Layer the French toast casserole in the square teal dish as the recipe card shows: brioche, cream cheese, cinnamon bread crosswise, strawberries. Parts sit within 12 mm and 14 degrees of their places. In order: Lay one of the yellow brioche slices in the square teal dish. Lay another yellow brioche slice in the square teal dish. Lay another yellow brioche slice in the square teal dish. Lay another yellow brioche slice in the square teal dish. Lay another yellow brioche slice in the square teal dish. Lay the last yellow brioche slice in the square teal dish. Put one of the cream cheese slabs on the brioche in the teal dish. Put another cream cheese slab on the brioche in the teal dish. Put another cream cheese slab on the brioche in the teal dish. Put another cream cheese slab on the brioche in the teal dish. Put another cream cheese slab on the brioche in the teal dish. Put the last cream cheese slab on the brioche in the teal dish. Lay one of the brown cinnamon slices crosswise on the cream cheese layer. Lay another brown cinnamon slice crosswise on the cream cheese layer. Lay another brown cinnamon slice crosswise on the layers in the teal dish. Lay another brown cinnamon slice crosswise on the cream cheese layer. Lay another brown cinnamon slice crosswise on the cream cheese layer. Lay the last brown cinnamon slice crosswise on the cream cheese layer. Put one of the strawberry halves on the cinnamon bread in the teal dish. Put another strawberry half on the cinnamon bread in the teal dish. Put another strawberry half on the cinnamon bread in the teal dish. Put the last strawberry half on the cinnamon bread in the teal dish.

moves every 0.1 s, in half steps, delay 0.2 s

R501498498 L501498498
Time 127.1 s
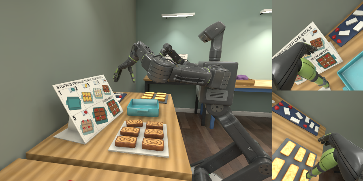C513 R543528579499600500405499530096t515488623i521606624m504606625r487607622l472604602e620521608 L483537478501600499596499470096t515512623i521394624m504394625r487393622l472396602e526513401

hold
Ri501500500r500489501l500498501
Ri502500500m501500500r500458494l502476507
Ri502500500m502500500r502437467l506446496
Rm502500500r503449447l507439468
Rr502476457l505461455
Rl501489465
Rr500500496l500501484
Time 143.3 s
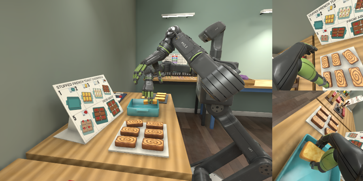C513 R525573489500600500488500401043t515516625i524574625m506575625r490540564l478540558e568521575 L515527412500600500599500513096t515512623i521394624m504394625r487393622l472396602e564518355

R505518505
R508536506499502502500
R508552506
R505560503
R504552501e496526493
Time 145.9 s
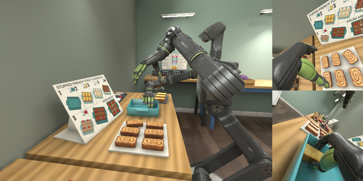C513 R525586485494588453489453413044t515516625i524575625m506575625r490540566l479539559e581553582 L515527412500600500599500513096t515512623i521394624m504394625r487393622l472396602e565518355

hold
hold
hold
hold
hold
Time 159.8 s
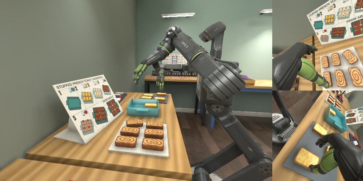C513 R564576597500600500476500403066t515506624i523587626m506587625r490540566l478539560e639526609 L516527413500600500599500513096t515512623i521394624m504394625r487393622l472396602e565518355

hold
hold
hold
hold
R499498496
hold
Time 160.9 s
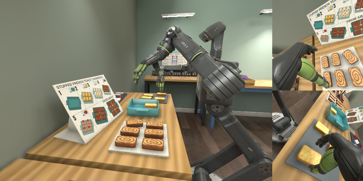C513 R564578598500600500476500403066t515506624i523587626m506587625r490540566l478539560e639527609 L515527412500600500599500513096t515512623i521394624m504394625r487393622l472396602e565518355

R499540498500500500500
R499524498
R502506499
hold
Rt500507500i500496500m500494500
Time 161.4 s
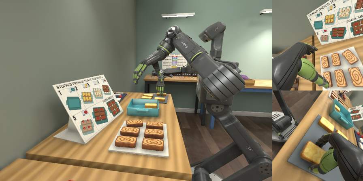C513 R564589598501600499476500403066t515506624i523587626m506587625r490540566l478539560e638529609 L515527413500600500599500513096t515512623i521394624m504394625r487393622l472396602e565518355

Rt500512500i500490500m500488500
Rt500506500i500489500
Rt500504500i500496500m500495500
Rt500503500i500497500m500498500
hold
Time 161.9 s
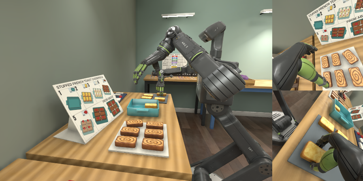C513 R564589598500600500476500403049t515515624i523579626m506578626r490540566l478539560e638529609 L515527412500600500599500513096t515512623i521394624m504394625r487393622l472396602e565518355

Rt501500500i500499500
Rt500502500i500498499m500497499r500500499l501500499
Rr500500498
Rl500500498
hold
hold
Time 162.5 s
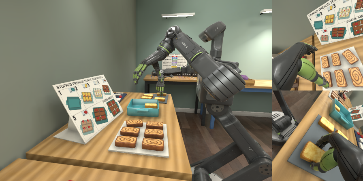C513 R564589598500600500476500403046t515515624i523576625m506575625r490540565l479539559e638529609 L515527412500600500599500513096t515512623i521394624m504394625r487393622l472396602e565518355

R500494500
R499486498501500502500r500501499
R497464490
R494444477
R481436443500498500500
R468438411500496500500e474488503
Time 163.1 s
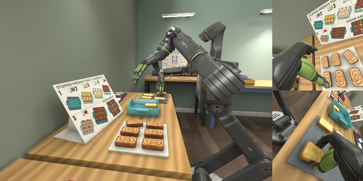C513 R564587598500600500475500403045t515515625i523576625m506575625r490541563l478539558e638528609 L515527413500600500599500513096t515512623i521394624m504394625r487393622l472396602e565518355

R462452390e461488502
R457466379500496500500e446494498
R456478375500494500500e433496497
R456484375e423494490
R459488376498496501500e415496485
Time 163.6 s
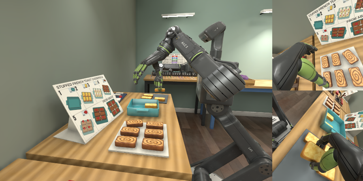C513 R555571573500600500478500402045t515515625i523576625m506575625r490541563l478539558e630526609 L515527412500600500599500513096t515512623i521394624m504394625r487393622l472396602e565518355

R458490374498494501500e409494477
R456492375
R456494375500496500500
R457494377499494502500e397492447
R457498377499496502500e401490437
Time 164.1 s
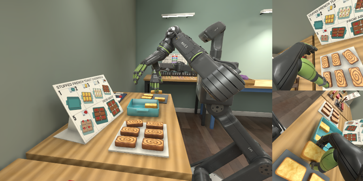C513 R542568539500600500483501401045t515515625i523576625m506575625r490541563l478539558e605524604 L515527412500600500599500513096t515512623i521394624m504394625r487393622l472396602e565518355

R459502378499496502500e407492432
R463508386
R469516413499498502500
R481528443
R491520475
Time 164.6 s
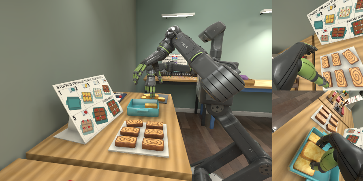C513 R530569505500600500487500401045t515515625i523576625m506575625r490541563l478539558e578522586 L515527412500600500599500513096t515512623i521394624m504394625r487393622l472396602e565518355

hold
hold
R502498501
hold
hold
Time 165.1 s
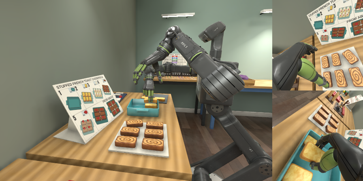C513 R527573497500600500488500401045t515515625i523576625m506575625r490541563l478539558e573524581 L515527412500600500599500513096t515512623i521394624m504394625r487393622l472396602e564518355

R503498503
hold
hold
hold
hold
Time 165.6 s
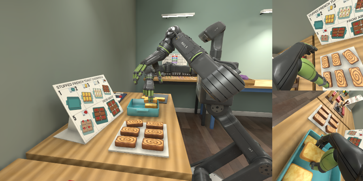C513 R527573497500600500488500401045t515515625i523576625m506575625r490541563l478539558e573524581 L515527412500600500599500513096t515512623i521394624m504394625r487393622l472396602e565518355

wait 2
R505518503
R507540502
R507556502e497522495
R502558501
R502550501
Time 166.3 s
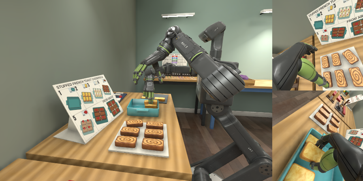C513 R527578497500600500488500401045t515515625i523576625m506575625r490541563l478539558e573527581 L515527412500600500599500513096t515512623i521394624m504394625r487393622l472396602e565518355

R502536501502500499500l501501500
R502518501t500501500i500501500m500501500r500500501
Rt500498500i500504501m500505501r500500502l500500501
Rt500496500i500506500m500507500l500500502
Rt500496500i500506500m500507500r500500502
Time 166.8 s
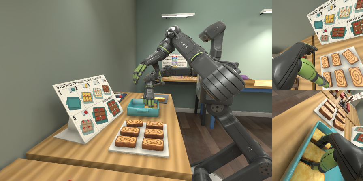C513 R527589497500600501488501401045t515515625i523576625m506575625r490541563l479540558e573532580 L515527412500600500599500513096t515512623i521394624m504394625r487393622l472396602e565518355

Rt501497500r500499501l500500501
Rm500504500
hold
hold
hold
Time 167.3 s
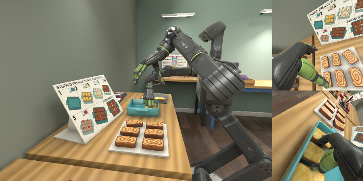C513 R527589497500600501488501401058t515511625i523583625m506584625r490540566l479539559e573532580 L515527412500600500599500513096t515512623i521394624m504394625r487393622l472396602e565518355

hold
Rt499500500m499500500
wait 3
Rm501500500
hold
hold
Rm500500501
hold
R502484499
R502458499
R502430508t500495500i500504500m500505500
R501410520e508454514
R503418549e524458527
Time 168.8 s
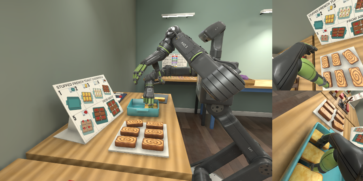C513 R527585497500600501488501401057t515511625i523583625m506583626r490540566l479539559e573530581 L515527412500600500599500513096t515512623i521394624m504394625r487393622l472396602e565518355

R505452588500502500500m500501499e546480548
R504480617498506501500e561502558
R504492625498506501500e567508557
R504498625499506498500e562510548
R504498623501506498500e556508539
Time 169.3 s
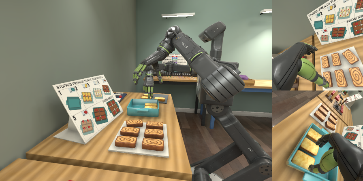C513 R528569515499600500486500401066t514506625i523587625m506587625r490540566l479539559e583523591 L515527412500600500599500513096t515512623i521394624m504394625r487393622l472396602e564518355

R504498623500506500500e554504533
R504500623500506500500e551502528
R504502623502506499500e543502522
R504504623502506499500e535504515
R503508621500506500500e528506511
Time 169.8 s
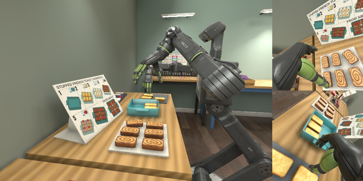C513 R529569549500600499480499402066t515506625i523587625m506587625r490540566l479539559e600525602 L515527412500600500599500513096t515512623i521394624m504394625r487393622l472396602e565518355

R504514615500506500500e519506507
R504526594
R503538559502502499500
R501534529
R502516508
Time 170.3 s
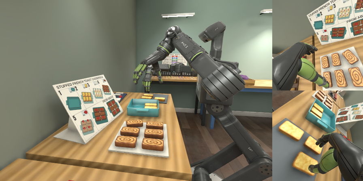C513 R530573581500600499475499403066t515506625i523587625m506587625r490540566l479539559e607527604 L515527412500600500599500513096t515512623i521394624m504394625r487393622l472396602e565518355

R502502499
hold
hold
R501520498
R501542496
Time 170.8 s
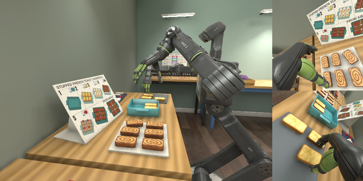C513 R530578585500600500474500403066t515506625i523587625m506587625r490540566l479539559e607529604 L515527412500600500599500513096t515512623i521394624m504394625r487393622l472396602e565518355

R501548498
R502540499
R502522499
R502506499
hold
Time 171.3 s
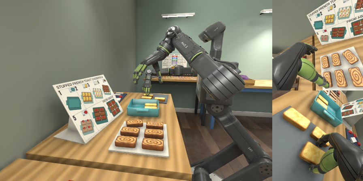C513 R530588584500600500474500403066t515506625i523587625m506587625r490540566l479539559e606533604 L515527412500600500599500513096t515512623i521394624m504394625r487393622l472396602e565518355

Rt500505500i500493500m500494500
Rt500511500i500488500m500488500
Rt500511500
Rt500503500i500495500m500495500
Rt500503500m500498500
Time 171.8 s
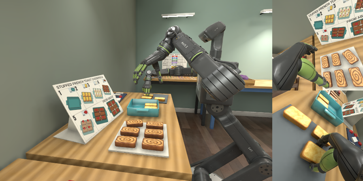C513 R530589584500600500474500403051t515513625i523579625m506579625r490540566l479539559e606534604 L515527412500600500599500513096t515512623i521394624m504394625r487393622l472396602e565518355

hold
Rt500504500
Rt501502500i500499500
Ri500498500m500498500r500500499l500500499
Rr500501498
Rt500502500l500500498
Ri500498500
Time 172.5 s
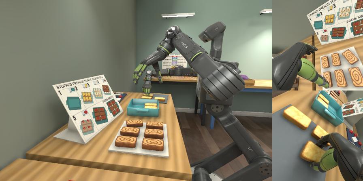C513 R530589584500600500474500403046t515515625i523576625m506576625r490540565l478539559e606534604 L515527412500600500599500513096t515512623i521394624m504394625r487393622l472396602e565518355

hold
Rt500503500m500498500
R502494499
R501486498i500498500
R500466494t500503499m500498499e501480502
R498448484
R488436456m500498500
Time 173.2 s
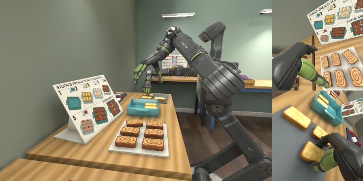C513 R530588584500600500474500403044t515516625i524575626m506575626r490541564l478539557e606533604 L515527412500600500599500513096t515512623i521394624m504394625r487393622l472396602e565518355

R480436425502498499500
R472450402502494499500t500503500i500498500
R469464390500494500500e451482478
R468476386500494500500
R470480386498494501500
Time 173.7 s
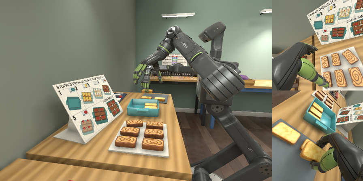C513 R526574572500600501475501403043t515516624i524574626m506574626r490541564l478539557e601527602 L515527412500600500599500513096t515512623i521394624m504394625r487393622l472396602e565518355

R470486386498496501500
R470490386500496500500l501500501e440488454
R469492384501494502500t500502500
R467492385499494502500r500500501
R468496386498496501500
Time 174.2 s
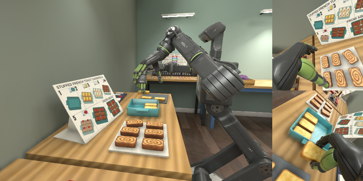C513 R516569537501600501481501402042t515516624i524574626m506574626r490541564l479539558e584524592 L515527412500600500599500513096t515512623i521394624m504394625r487393622l472396602e565518355

R470498388500496500500e441492427
R471502390501496502500e446492423
R473506398499496502500e450500420
R482518424
R490526453501498502500
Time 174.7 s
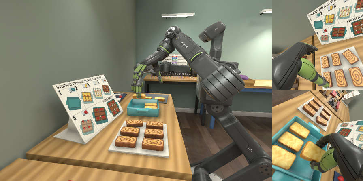C513 R506569505501600501486501401043t515516625i524574626m506574626r491541565l479539558e567523572 L515528412500600500599500513096t515512623i521394624m504394625r487393622l472396602e565518355

R497516480
R501504496
hold
hold
hold
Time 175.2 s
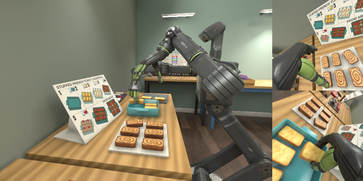C513 R502573493500600501487501401043t515516625i524574626m506574626r491541565l479539558e561525563 L515527412500600500599500513096t515512623i521394624m504394625r487393622l472396602e564518355

hold
R502516501498500501500
R502538499
R502556501
R502560501
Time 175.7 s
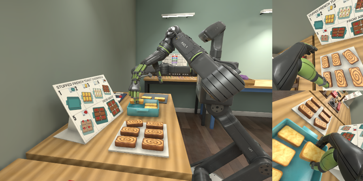C513 R502574493500600501488501401043t515516625i524574626m506574626r491541565l479539558e561526563 L515527412500600500599500513096t515512623i521394624m504394625r487393622l472396602e565518355

R504550501e498524494
R504534499e498514494
R502516501t500501500i500502500m500502500
Rt500496500i500507500m500506500r500499501l500500501
Rt500494500i500510500m500509500
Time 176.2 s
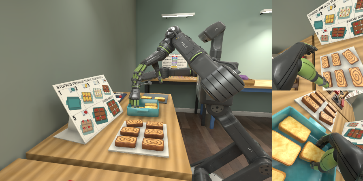C513 R502589492500600500487500401043t515516625i524574626m506574626r491541565l479539558e562534562 L515528412500600500599500513096t515512623i521394624m504394625r487393622l472396602e564518355

R502498501t500494500i500508500m500508500
hold
hold
hold
R502498501496500501500
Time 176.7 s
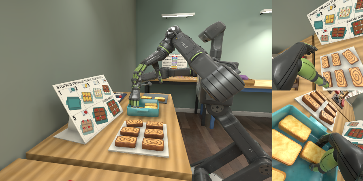C513 R502590493500600500487500401060t515509625i524584626m507584626r491540566l479539559e562534562 L515527412500600500599500513096t515512623i521394624m504394625r487393622l472396602e564518355

R502492501484500502500
R503488503470500504500t500505500i500495500m500494500
R503488503464500503500i500491500
R502490501462500504500i500496500
R501490498462500504500t500504500i500495500m500495500
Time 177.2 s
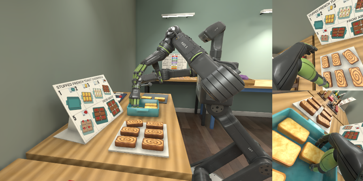C513 R502588492498599485488485402056t515511625i524582626m507582626r491540566l479539559e564538565 L515527412500600500599500513096t515512623i521394624m504394625r487393622l472396602e564518355

R503492495464500505500t500504500
R502496491472500503500t500504500e513532501
R501498487482500503500t500501499i500498499m500498499e505520495
R500498484t500502499i500497499m500497499r499500499l500500499
R501500481498500499500t500502500i500501500m500500499r499500500l500500501
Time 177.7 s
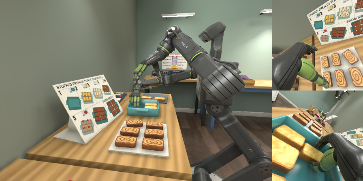C513 R502586489494589455489455411044t515516625i524575626m506576626r491540566l479539559e569551569 L515527412500600500599500513096t515512623i521394624m504394625r487393622l472396602e565518355

R501500487m500501500
Ri500502500r500500501l500500501
R502498501
hold
hold
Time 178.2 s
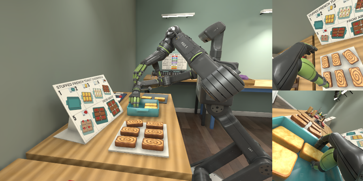C513 R501587486495588453489453412042t515518625i524576625m507575625r490540566l479539560e569553566 L515527412500600500599500513096t515512623i521394624m504394625r487393622l472396602e564518355

R504468507501500502500
R507438517t500494500i500506500m500506500
R520424536502502501500t500488500i500512500m500512500
R540426556506502500500e527452563
R558446580512502499500i500506500e546452579
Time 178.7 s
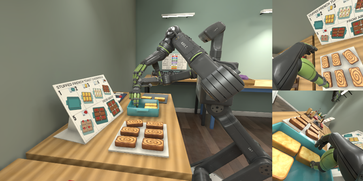C513 R502578489494589454489454412048t515516625i524579625m507578625r490540566l478539560e569550569 L515527412500600500599500513096t515512623i521394624m504394625r487393622l472396602e564518355

R573474596518504497500e562458585
R581492603521504494500e574464582
R583496602523504494500e577462573
R581498603526504495500
R579498603526504495500
